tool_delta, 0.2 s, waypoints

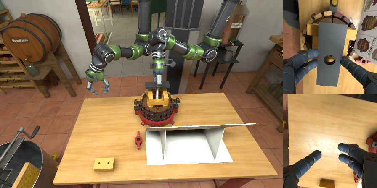R -251 530 593, 0 100 0, 95 0 30, 32, tips 0 -25 146, 12 24 146, -12 24 147. L 70 486 597, -1 100 0, 4 0 -100, 40, tips 0 28 145, 12 -29 146, -12 -29 146. Base. Camera 730, -2 68 73, 100 3 0

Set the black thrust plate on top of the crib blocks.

R500500500500500500499t500500500i500500500m500500500 L502500499500501500485t500473489i500523493m500523493 B500500500
